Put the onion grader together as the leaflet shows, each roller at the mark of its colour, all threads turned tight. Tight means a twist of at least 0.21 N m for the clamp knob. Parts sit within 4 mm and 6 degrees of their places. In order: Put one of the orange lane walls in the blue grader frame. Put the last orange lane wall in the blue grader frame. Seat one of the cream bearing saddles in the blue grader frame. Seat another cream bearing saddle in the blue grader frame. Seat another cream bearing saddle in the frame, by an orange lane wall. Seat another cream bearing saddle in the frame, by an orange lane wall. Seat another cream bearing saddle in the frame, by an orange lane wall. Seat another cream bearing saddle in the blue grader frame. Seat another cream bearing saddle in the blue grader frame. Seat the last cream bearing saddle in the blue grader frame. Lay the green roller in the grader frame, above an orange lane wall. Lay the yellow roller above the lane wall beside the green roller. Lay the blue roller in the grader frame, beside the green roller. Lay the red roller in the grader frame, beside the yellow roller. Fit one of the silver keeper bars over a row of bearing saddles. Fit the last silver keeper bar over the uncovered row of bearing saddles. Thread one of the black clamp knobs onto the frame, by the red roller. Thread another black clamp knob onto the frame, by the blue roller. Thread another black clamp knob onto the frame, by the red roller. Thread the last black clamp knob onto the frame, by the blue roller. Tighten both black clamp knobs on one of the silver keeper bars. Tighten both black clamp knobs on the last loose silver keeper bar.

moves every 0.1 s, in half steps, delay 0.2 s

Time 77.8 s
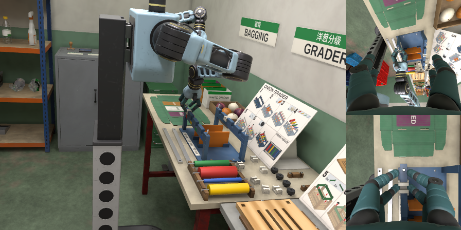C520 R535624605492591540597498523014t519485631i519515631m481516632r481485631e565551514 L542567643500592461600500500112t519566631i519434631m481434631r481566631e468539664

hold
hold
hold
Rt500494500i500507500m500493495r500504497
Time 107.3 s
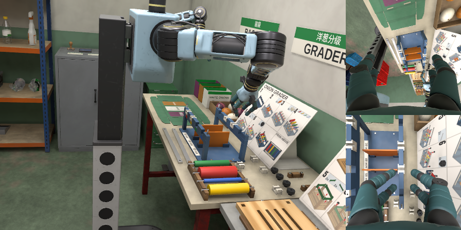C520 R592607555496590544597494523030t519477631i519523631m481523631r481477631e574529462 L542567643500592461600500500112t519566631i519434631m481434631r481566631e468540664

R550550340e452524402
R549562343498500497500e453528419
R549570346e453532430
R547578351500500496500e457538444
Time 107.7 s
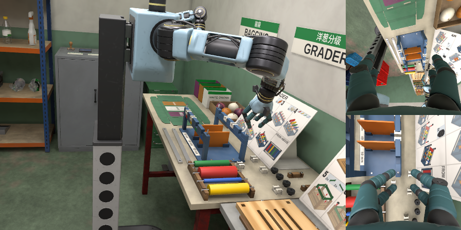C520 R600612532497590544597492523030t519477631i519523631m481523631r481477631e566533445 L541567643500592461600500500112t519566631i519434631m481434631r481566631e468539664

R547586354e464538459
R543594363e476542477
R540600377498500497500
R534598405
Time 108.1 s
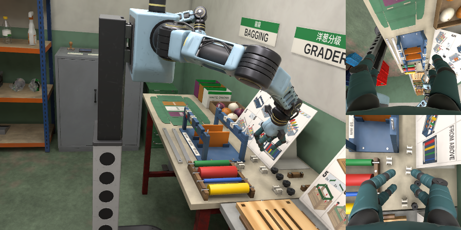C520 R608625507498590544597491523030t519477631i519523631m481523631r481477631e560539437 L542567643500592461600500500112t519566631i519434631m481434631r481566631e468539664

R526588436
R515566464
R506538484
hold
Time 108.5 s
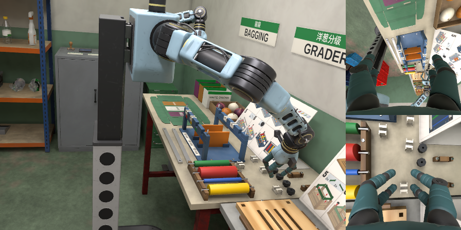C520 R613641492499590544597491523030t519477631i519523631m481523631r481477631e559547439 L542567643500592461600500500112t519566631i519434631m481434631r481566631e468539664

hold
hold
hold
hold
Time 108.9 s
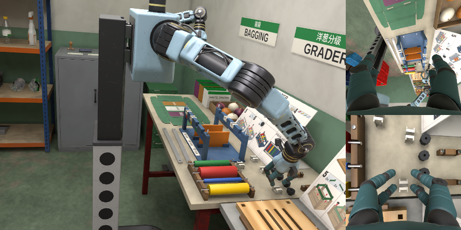C520 R614644491499590543597490523030t519477631i519523631m481523631r481477631e560549439 L542567643500592461600500500112t519566631i519434631m481434631r481566631e468539664

hold
R498498501
hold
R498498501
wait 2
R498512501t500503499i500496499m500497499r500504499
R498524501501500497500t500507498i500491498m500492498r500509498
R500534500t500503499i500497499m500497499r500503499
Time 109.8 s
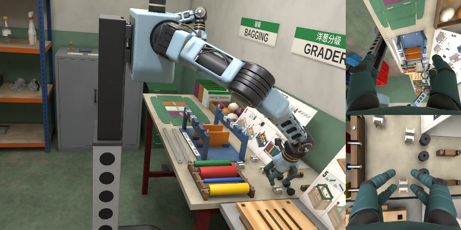C520 R614645491499590543597490523027t519478631i519521631m481522630r481479631e560549440 L542567643500592461600500500112t519566631i519434631m481434631r481566631e468539664

R500532500t500499501i500501501m500500501r500499501
R500524500t500497501r500496501
Rm500502501
hold
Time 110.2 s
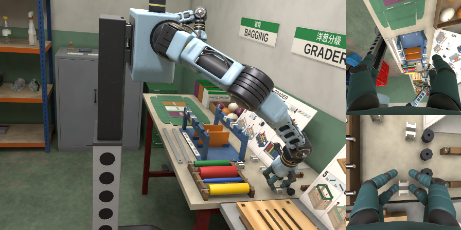C520 R614650491500590543597489523024t519480631i519520631m481520631r481481631e560552442 L542567643500592461600500500112t519566631i519434631m481434631r481566631e468539664

Ri500501500
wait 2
Rt500505500i500494500m500495500r500505500
Ri500495500
Rt500505500i500495500r500505500
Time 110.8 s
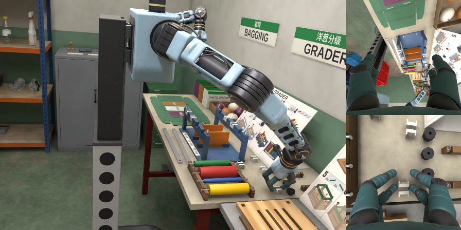C520 R614651492500590543597489523024t519480631i519520631m481520631r481480631e560552442 L542567643500592461600500500112t519566631i519434631m481434631r481566631e468539664

Rt500501499i500497499m500497499r500503499
Rt500504498i500492497m500491497r500509497
Rt500507497i500487494m500485494r500515494
Rt500508497i500486494m500484493r500516493
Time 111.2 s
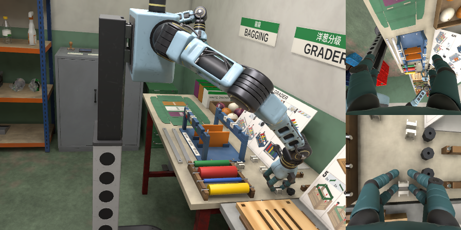C520 R614651492500590543597489523014t519484630i519514630m481517631r481482631e560552442 L542567643500592461600500500112t519566631i519434631m481434631r481566631e468539664

Rt500506497i500490495m500484493r500516493
Rt500502499i500496498m500486494r500514494
Rt500498501i500503501m500491497r500509497
R496486500t500493503i500510504m500499500r500502500
R490466504r500502499
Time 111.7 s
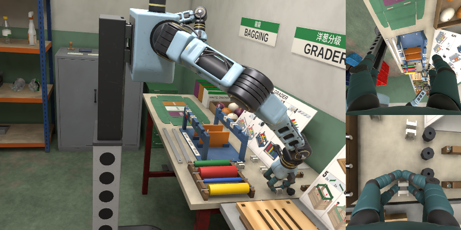C520 R614651492500590543597489523000t519490628i519504626m481515630r481484630e560552442 L542567643500592461600500500112t519566631i519434631m481434631r481566631e468539664

R474444519501500502500t500499500i500503501m500494497r500507497e498458478
R451428543500500504500t500505498i500493497m500488495r500513495
R428420570502500506500t500508497i500489495m500484494r500516494
R411418590503500508500t500507497i500490495m500484493r500517493
